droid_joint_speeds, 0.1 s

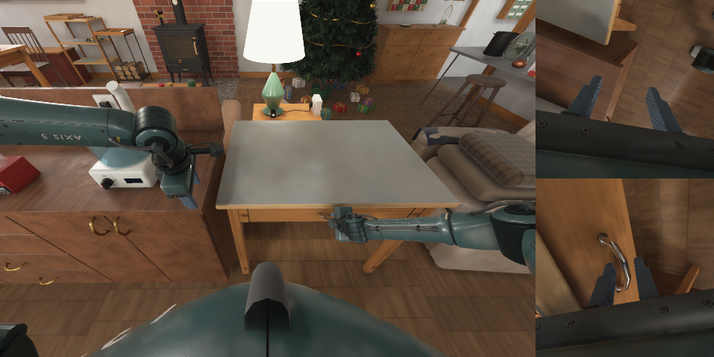R joints 62 41 -115 83 7 -38 12, 535 -256 670, 65 -1 -76, -76 -2 -65, 26. L joints 110 46 -118 118 -96 69 -12, 439 188 941, 21 2 -98, -97 -10 -21, 62. Torso joints 389. Base. Head 0 45. Camera 111 0 1319, 71 0 -71, 0 -100 0

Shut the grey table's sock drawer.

[0.02, 0.04, 0.00, 0.08, 0.00, -0.04, -0.01, 0.76, 0.00, 0.00, 0.00, 0.00, 0.00, 0.00, 0.00, 0.44, 0.000, 0.000, 0.000, 0.00, 0.00, 0.00]
